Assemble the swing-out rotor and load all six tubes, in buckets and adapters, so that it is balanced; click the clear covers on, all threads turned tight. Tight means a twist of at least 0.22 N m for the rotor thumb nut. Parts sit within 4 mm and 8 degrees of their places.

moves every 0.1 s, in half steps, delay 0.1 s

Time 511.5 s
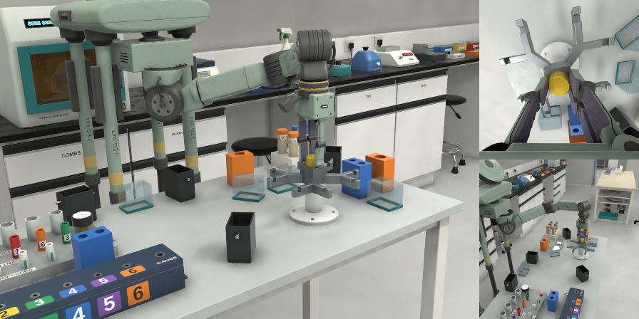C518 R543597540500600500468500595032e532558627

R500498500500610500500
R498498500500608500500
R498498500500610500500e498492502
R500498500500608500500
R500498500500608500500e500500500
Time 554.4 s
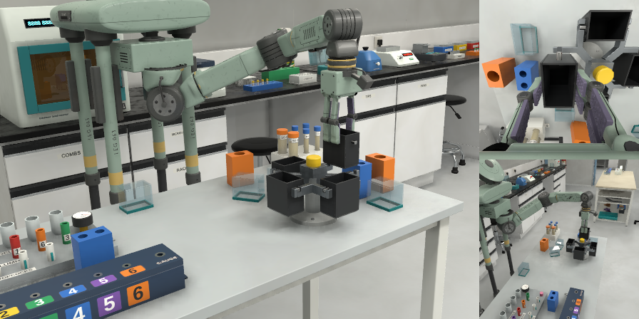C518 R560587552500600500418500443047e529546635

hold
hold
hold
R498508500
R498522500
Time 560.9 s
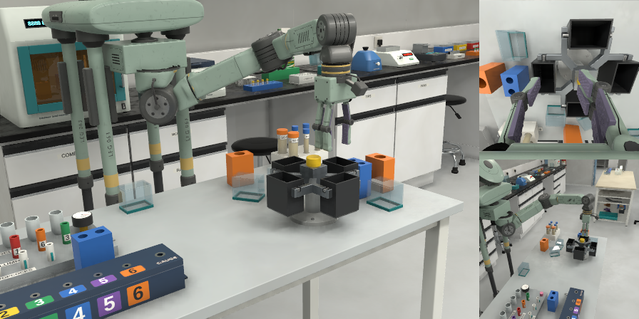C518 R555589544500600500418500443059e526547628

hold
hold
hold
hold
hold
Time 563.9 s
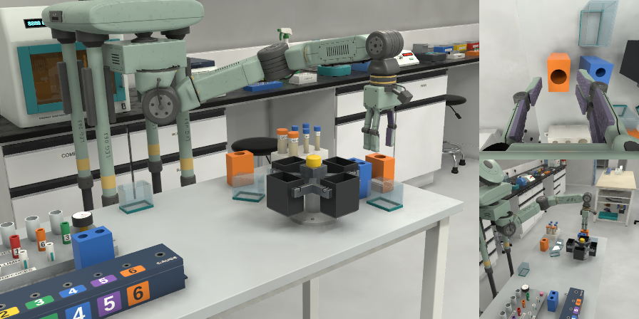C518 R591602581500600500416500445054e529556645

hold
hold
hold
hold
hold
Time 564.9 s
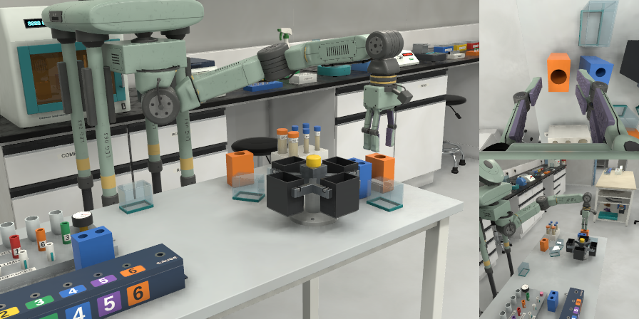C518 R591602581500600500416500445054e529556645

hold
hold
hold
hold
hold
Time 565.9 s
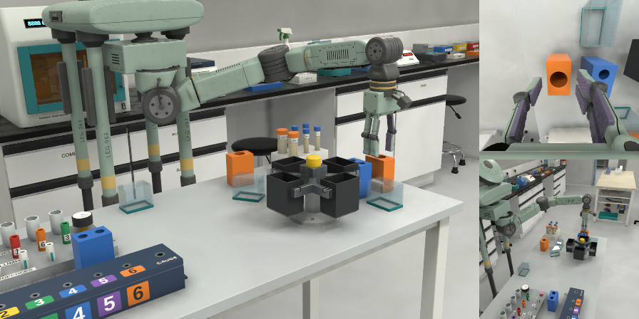C518 R591606581500600500416500446054e529557646

R500520500
hold
hold
R500500500500500500473
hold
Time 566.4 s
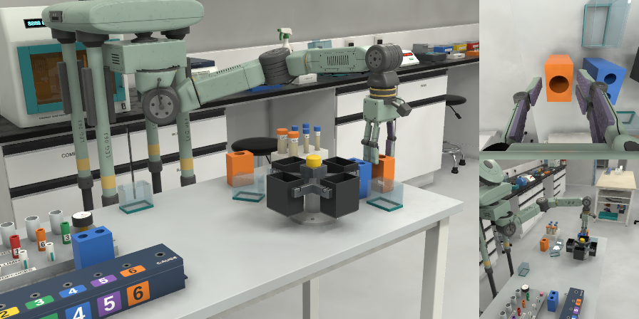C518 R591610581500600500416500446054e530560647

hold
hold
hold
hold
hold
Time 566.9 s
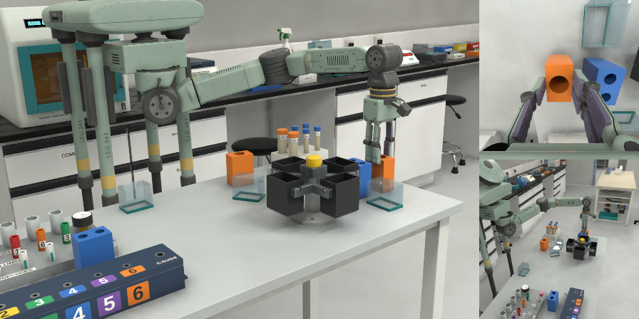C518 R591610581500600500416500446040e530560647

hold
hold
hold
hold
hold
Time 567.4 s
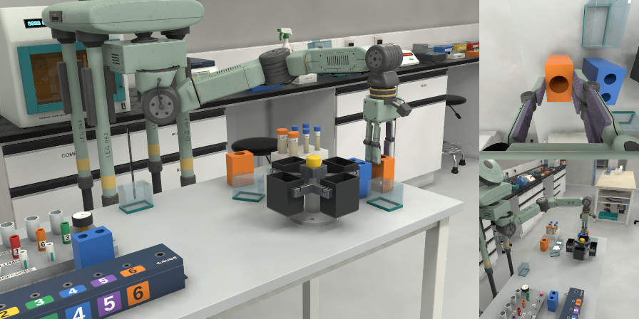C518 R591610581500600500416500446040e530560647

hold
R500474500
R498442500
R493408493
R483386485
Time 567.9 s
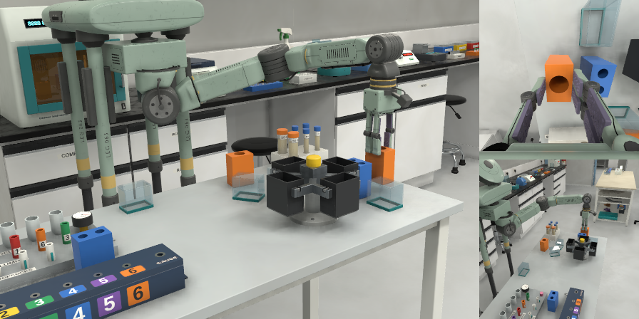C518 R591602581500600500416500446040e529557646

R465386467502498500500
R446402451502496500500
R427430434
R416460425500498500500
R410480420500496500500
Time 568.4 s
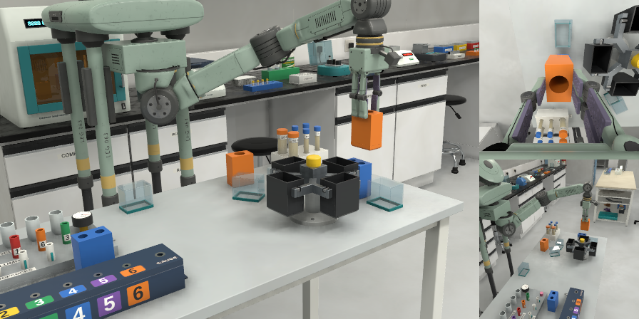C518 R577576568500600500417500444040e525544636

R416496425
R435512440
R461524465
R483520485498498502500
hold
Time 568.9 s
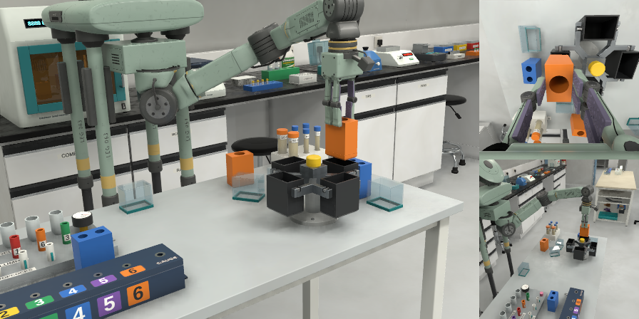C518 R560578552500600501418501443040e523542631

hold
hold
hold
hold
hold
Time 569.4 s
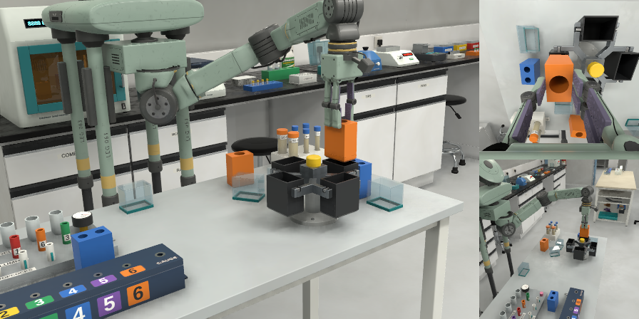C518 R560578552500600500418500442040e524542631

hold
hold
R500510500502502500500
R500518500
R500526498
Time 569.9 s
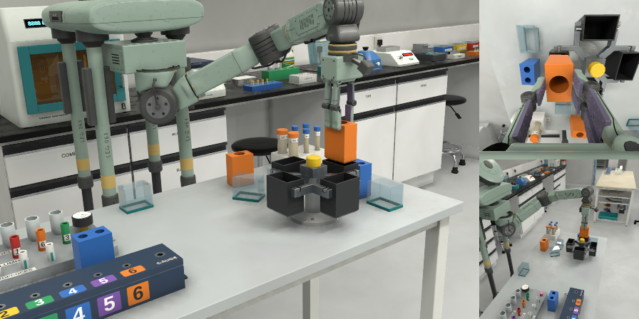C518 R560580552500600501418500443040e524542631

R500532500
R500546500
R500560500
R500562500
R500554502
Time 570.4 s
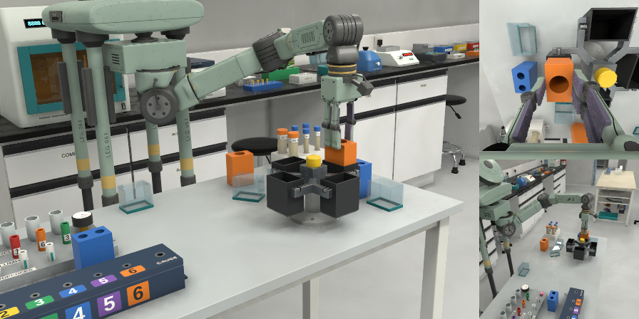C518 R560592552500600501418500443040e526547633

R500538502
R500520500
R500508500
hold
hold
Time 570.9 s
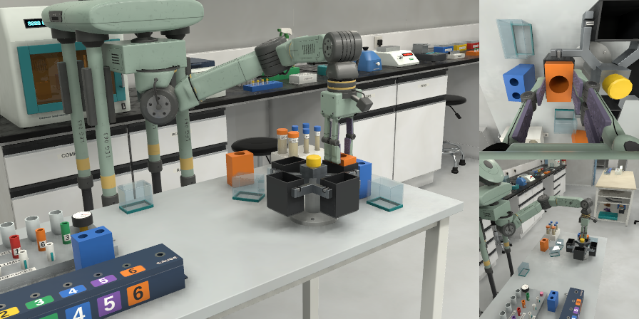C518 R560599552500600501418500443040e528551635

hold
hold
hold
hold
hold
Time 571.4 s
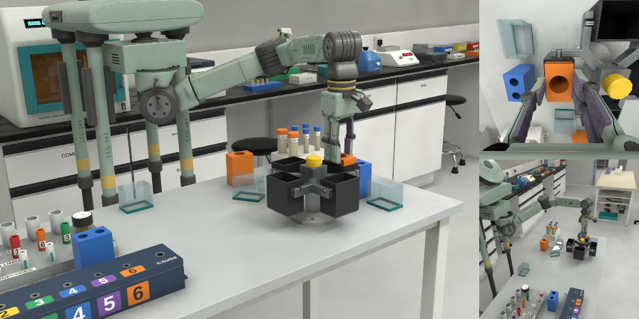C518 R560599552500600501418500443040e528551635

hold
hold
R500504500500500502512
hold
hold
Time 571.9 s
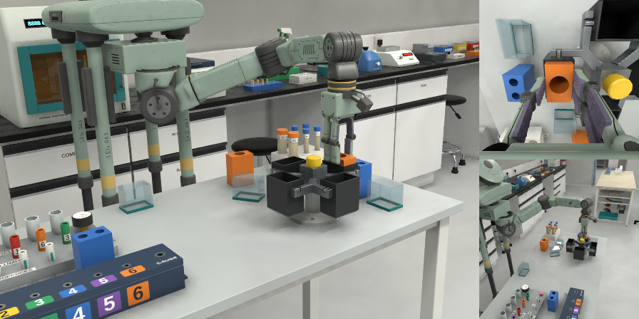C518 R560600552499600500418500443044e528551635

hold
R500486500
R500460500
R511446515500502500500
R532454545500504498500
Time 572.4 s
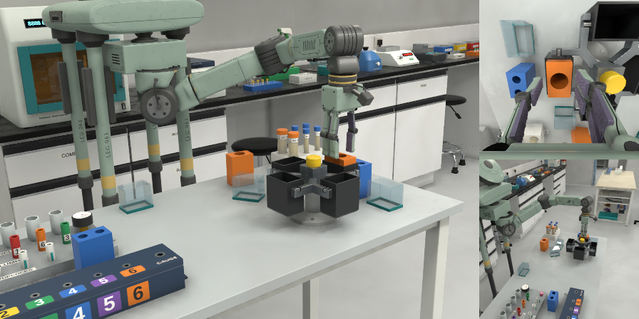C518 R560594552499600500418500443052e527550635

R552486573500504500500
R561526583500504500500
R554552573500504500503
R534558545500504500500
R512544519
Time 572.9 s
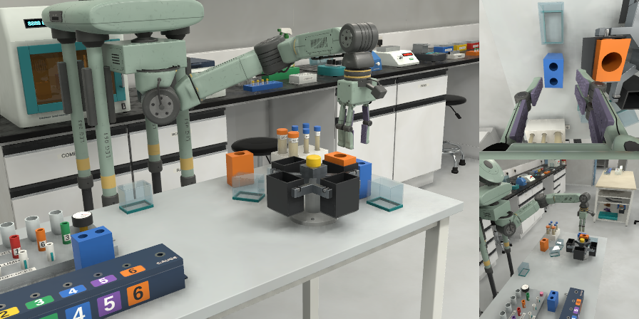C518 R573598571499600500416500446054e527551646

R503522506
hold
R500500500
hold
hold
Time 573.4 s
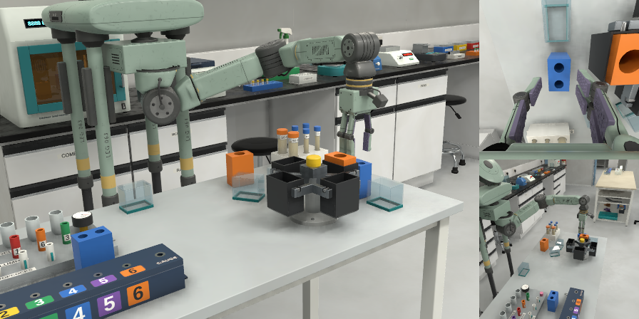C518 R574602572500600500415500447055e528554648

hold
hold
hold
hold
hold
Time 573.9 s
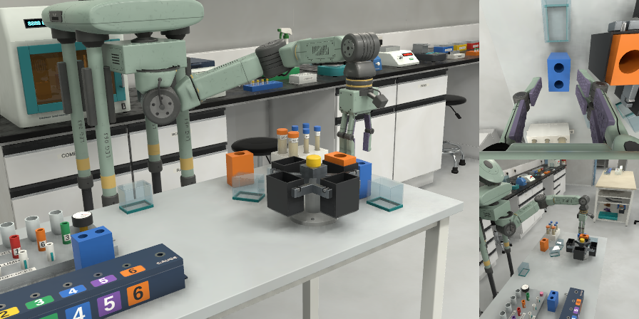C518 R574602572500600500415500447055e528554648

hold
hold
hold
hold
hold
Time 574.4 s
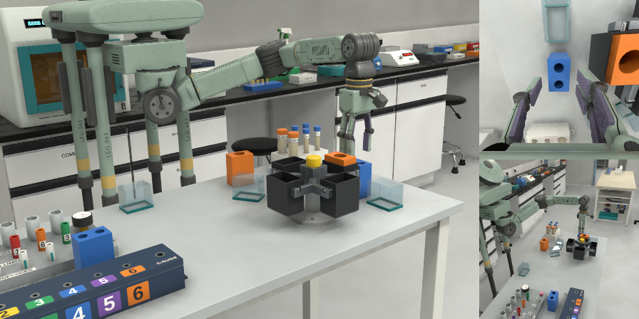C518 R574602572500600500415500447055e528554648

hold
hold
hold
hold
hold
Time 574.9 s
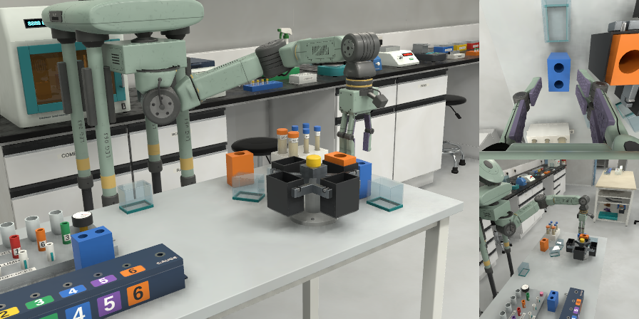C518 R574602572500600500415500447055e528554648

hold
hold
R500516500
R500532500
R500540500
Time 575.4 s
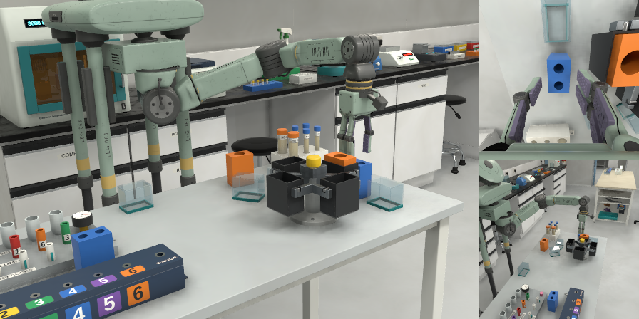C518 R574604572500600500415500447055e528554649

R500532500
R500518502
R500506500
hold
R500500500500500500473
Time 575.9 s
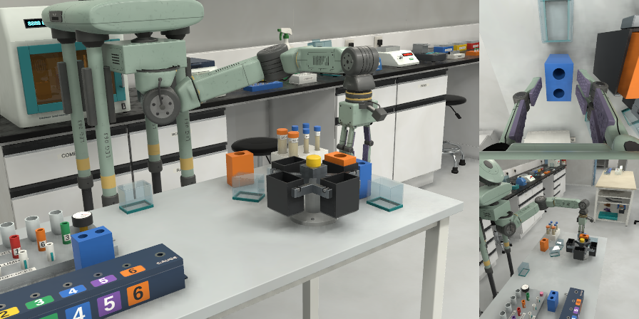C518 R574610572500600500415500447055e529557650

hold
R500500500
hold
hold
hold
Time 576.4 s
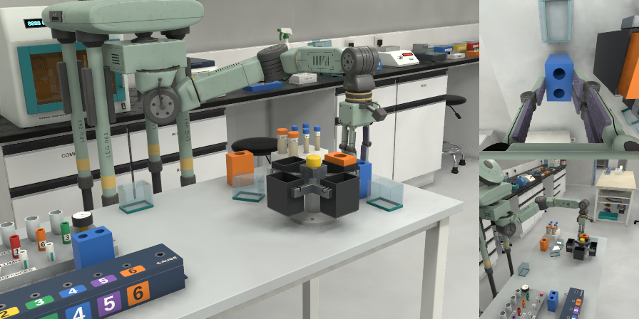C518 R574610572500600500415500447040e529557650

hold
hold
hold
hold
hold
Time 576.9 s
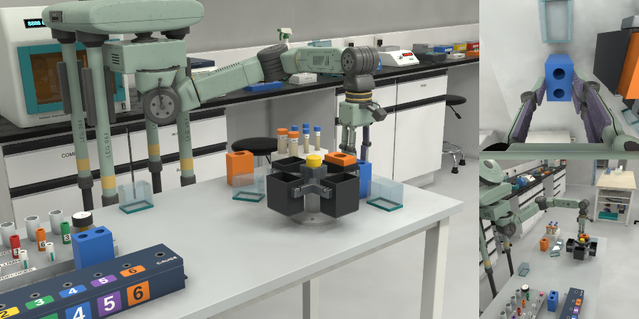C518 R574610572500600500415500447040e529557650

hold
R500476500
R500446500
R500410500
R500388500500502498500
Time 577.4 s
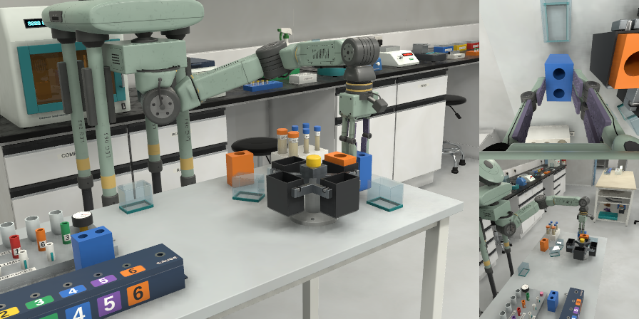C518 R574602572500600500415500447040e528555649

R492384497500512498500
R481396492500526500500
R465420489500546500500
R445446483500562500500
R432470478500570500500
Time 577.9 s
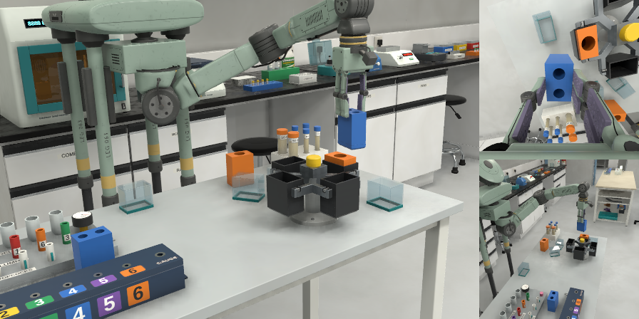C518 R568575570500600500404500471040e524543644

R428488476500570500500
R424496476500572502500
R422500475502572502500
R422502475502572502500
R424502476500570502500
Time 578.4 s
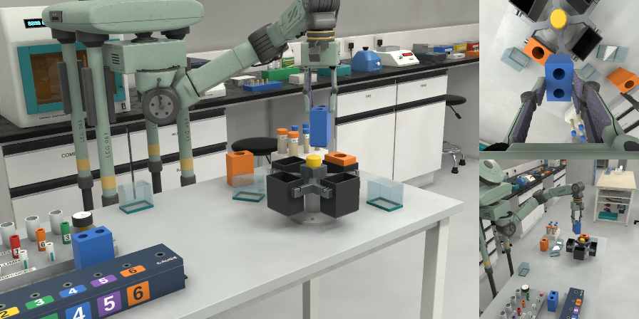C518 R548573563501600500408501538040e524542645

R426508476500568502500
R434516478500562500500
R451526484500546500500
R473528492500526502500
R488518497500512502500
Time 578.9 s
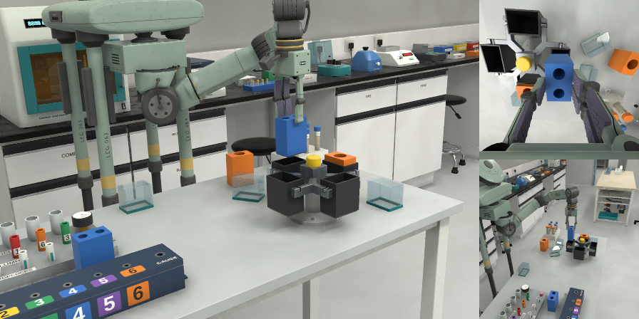C518 R531577558501600500441500580040e526546643

hold
R500500500
hold
hold
hold
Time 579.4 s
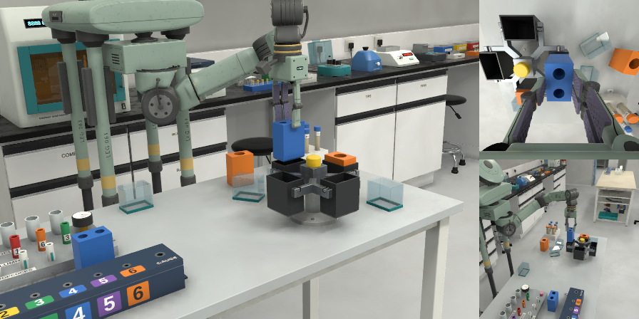C518 R530579557500600500443500582040e526548642

hold
hold
hold
R500508500
R500518500502500498500
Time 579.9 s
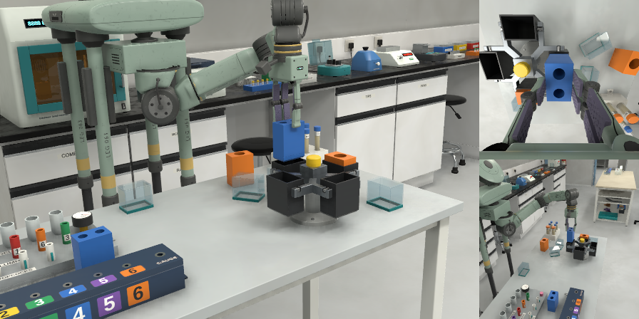C518 R530579557500600500443500582040e526548642

R500526500
R500532498500500500500
R500546500
R500560500
R500562500
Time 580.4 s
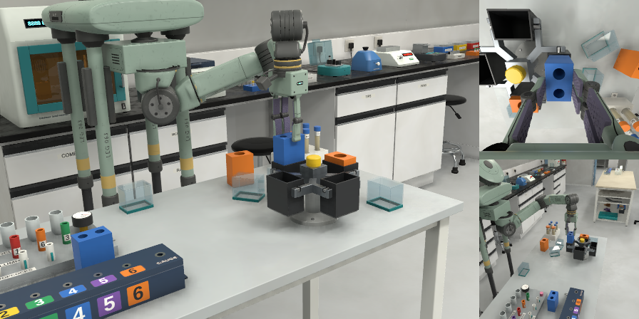C518 R530589557501600501443500582040e528552643

R500552500
R500536500
R500520502
R500508500
hold
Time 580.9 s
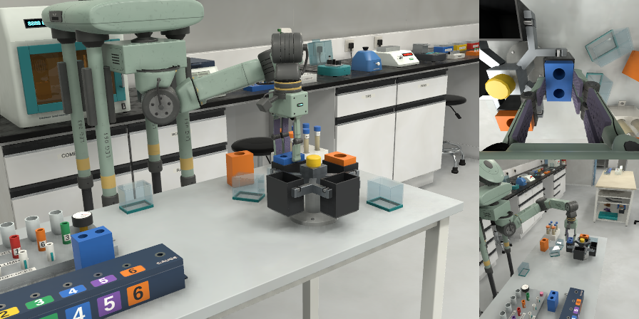C518 R530599558501600501443500582040e530558645

hold
hold
R500502500
hold
hold
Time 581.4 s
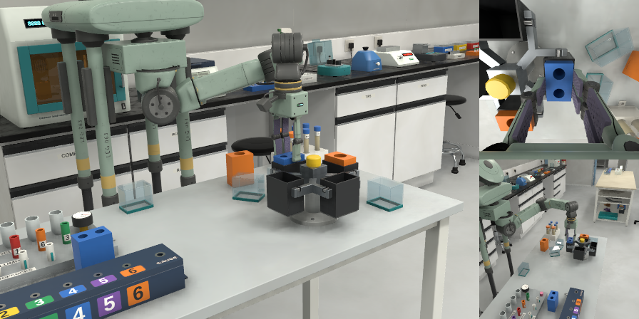C518 R530599558501600501443500582040e530558645

R500502500500500500512
hold
hold
hold
hold
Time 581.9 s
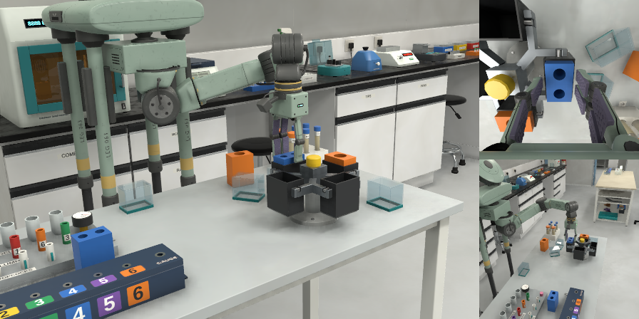C518 R530600558501600500443500582052e530558645

R498482500
R498458502
R482450527500502500500
R459458561500506500500
R443480588500510500500
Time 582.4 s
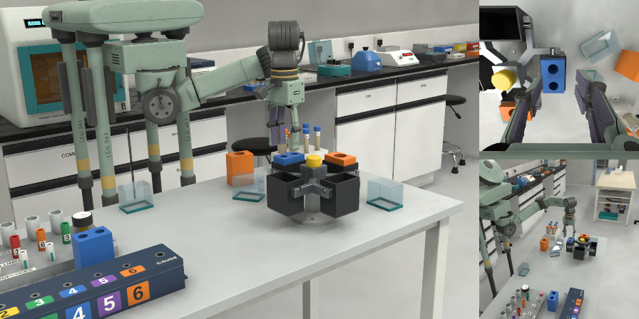C518 R527592561501600500444500583052e529555647

R434504599500510500503e474486598
R431518603502510502500e465482607
R431520603502510502500e466500599
R431524601502510502500
R436530595502510502500e464526591
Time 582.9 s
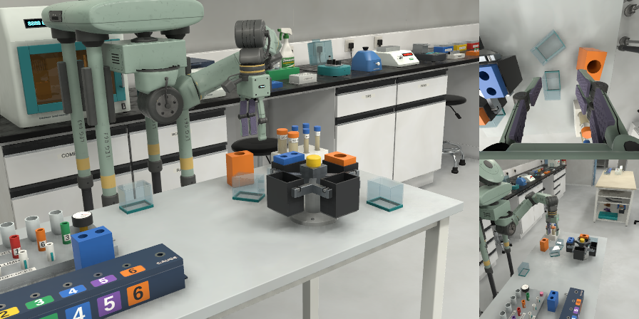C518 R509593588502600500452501588055e521552672

R452536570502508502500e460506575
R471540540e470498550
R489530515502502504500e488504521
R498514506
hold
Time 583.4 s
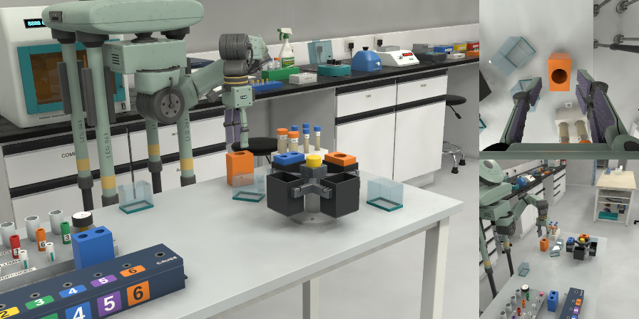C518 R500602600500600500457500590055e513555688

R498500500500500500500
hold
hold
hold
hold
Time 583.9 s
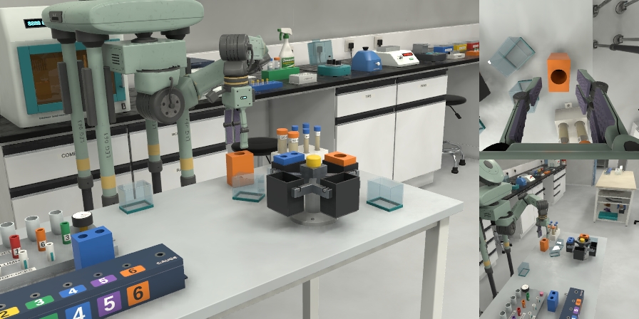C518 R500602600500600500457500590055e513555689

hold
R502518500
R504534500
R502538500
R500532500
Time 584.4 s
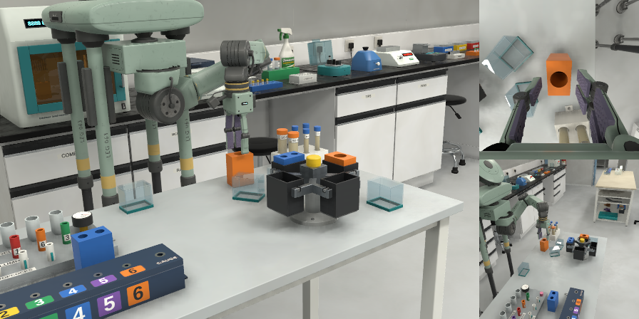C518 R500607600500600500457500590055e513557689

R500520500
hold
hold
R500500500500500500473
hold
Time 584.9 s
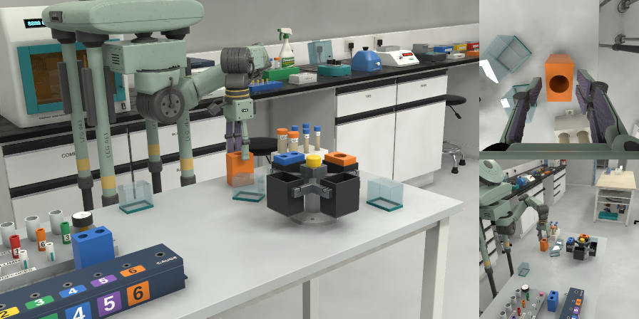C518 R500610600500600500457500590055e514559689

hold
hold
hold
hold
hold
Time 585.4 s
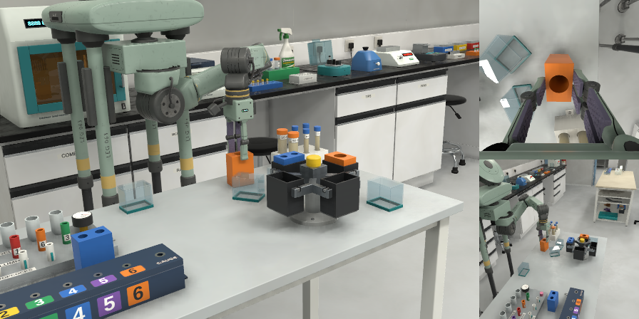C518 R500610600500600500457500590040e514559689

hold
hold
hold
hold
R500476498
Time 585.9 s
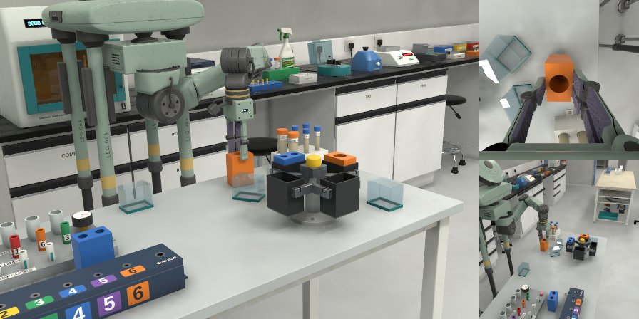C518 R500610600500600500457500590040e514559689

R500448496500496500500
R505418484500480500500
R511402467500462500500
R519402445500446500500e507434440
R524416426500436500500e529462416
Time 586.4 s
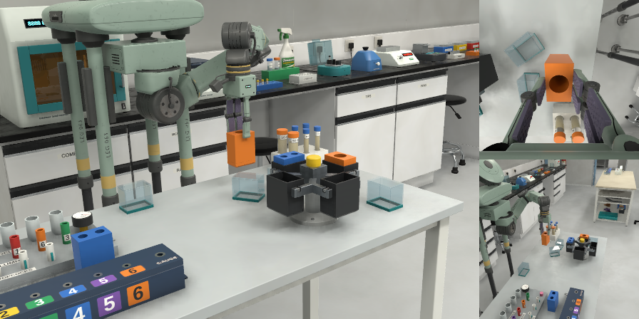C518 R502591595500600500439500580040e513549685

R530436408500432500500e541482397
R533454398500432498500e527472396
R535466393498432498500e512464399
R535472389498430498500e511474397
R537474389498430498500e513492391
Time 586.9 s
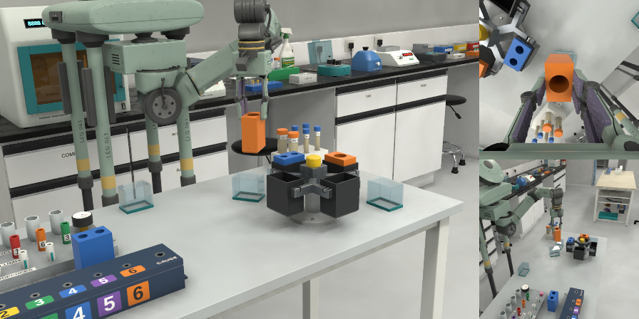C518 R511576569499600500404499527040e520540658

R537476391498432498500e505492392
R537478389498432498500e495490391
R537484389498430498500e493502387
R535504393498432498500e489508395
R532524404500440498500
